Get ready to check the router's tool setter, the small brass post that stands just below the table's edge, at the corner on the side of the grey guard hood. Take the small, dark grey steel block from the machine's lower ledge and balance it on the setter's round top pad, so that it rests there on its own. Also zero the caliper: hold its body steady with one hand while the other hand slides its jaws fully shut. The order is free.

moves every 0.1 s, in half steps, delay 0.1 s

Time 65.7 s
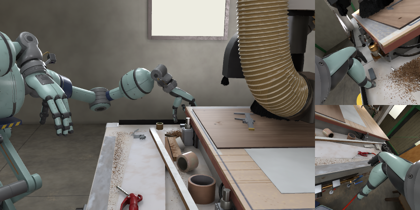C513 R432563465499600499575500434096t515488623i521606624m504606625r487607622e361523418 L528597596504599490400504496047t515495624i515411625m506456574r490460566e431584631

hold
L498500500t500497500i500503500
L498504500500502500500t500494500i500506500
L496508500i500506500
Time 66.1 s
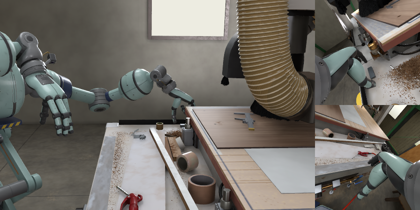C513 R431563465499600499575500434096t515488623i521606624m504606625r487607622e361523418 L528597596504599490400503496043t515493624i515413625m506456574r490460566e431584631

L496510502498502500500t500495500i500506500
L496510502t500496500i500506500
L496508500t500496500i500505500
L496508500t500497500i500505500e508486502
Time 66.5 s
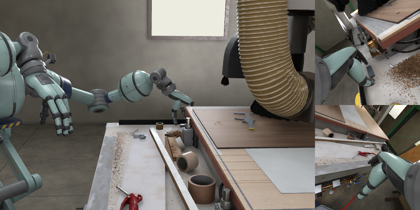C513 R432563465499600499575500434096t515488623i521606624m504606625r487607622e361523418 L527600596504599489400503497033t515487624i515421625m506456574r490460566e430585631

L496510502t500497500i500505500
L498510502t500496500i500504500
L498510500t500496500i500504500
L498498502t500496500i500504500
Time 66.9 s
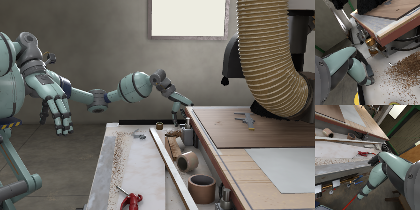C513 R431563465499600499575500434096t515488623i521606624m504606625r487607622e361523418 L527601596504599489400503497029t515485624i515425625m506456574r490460566e430585632

Lt500495500i500504500
R500500502 Lt500496500i500504500
Lt500501500i500501500
Lt500496500i500503500m500500499r500500499
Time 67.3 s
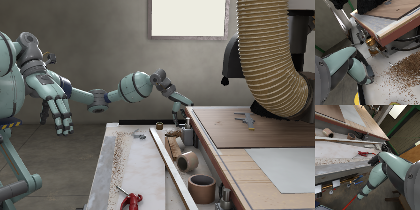C513 R432563465499600499575500434096t515488623i521606624m504606625r487607622e361523418 L527601596503599489400503497025t515482624i515428625m506456574r490460566e430585632

Lm500500497r500500497
L498500500t501492499i501506499
Lt501489498i501511497m500500497r500500497
Lm500500497r500500497
Lt501488498i501512498m500500497
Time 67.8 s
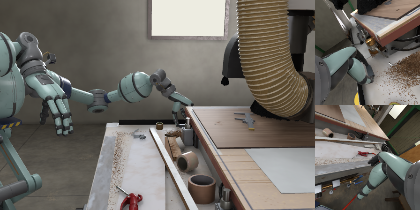C513 R432563465499600499575500434096t515488623i521606624m504606625r487607622e361523418 L527601596504599489400503497023t515481624i515430625m506456571r490460563e430585632

Lm500500497r500500497
Lm500500497
Lm500500497r500499497
hold
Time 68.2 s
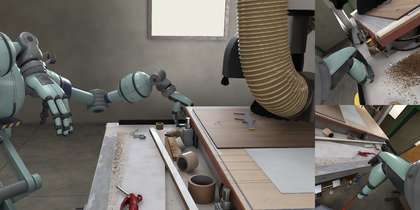C513 R432563465499600499575500434096t515488623i521606624m504606625r487607622e361523418 L527601596504599489400503497022t515481624i515430626m506456566r490459559e430585632

Lm500500497r500499498
hold
Lm500499498r500499498
hold
hold
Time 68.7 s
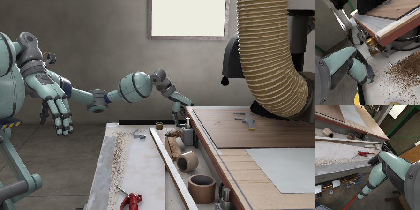C513 R432563465499600499575500434096t515488623i521606624m504606625r487607622e361523418 L527601596504599489400503497023t515481624i515430626m506456563r490458556e430585632

L496476502
L496448504
L498420504500498498500
L498406504500494500500
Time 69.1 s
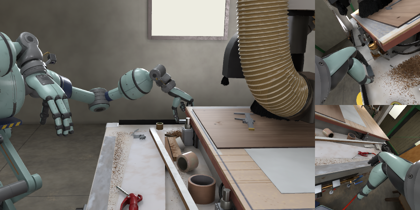C513 R432563465499600499575500434096t515488623i521606624m504606625r487607622e361523418 L527594596504599489400503497023t515481624i515430626m506455563r490458556e431584632

L498396502500490500500
L500400498500490500500
L512424480500492500500
L527456461
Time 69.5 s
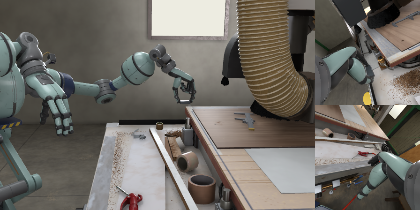C513 R431563465499600499575500434096t515488623i521606624m504606625r487607622e361523418 L529572595505599490401503490023t515481624i515430626m506455563r490458556e439570630

L537482453500498500500
L537498453
L529510461
L521516470
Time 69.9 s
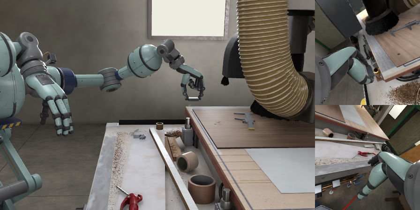C513 R432563465499600499575500434096t515488623i521606624m504606625r487607622e361523418 L536571586504599490401503489023t515481624i515430626m506455563r490458556e444560629

L510522484
L500524496
L496516502
hold
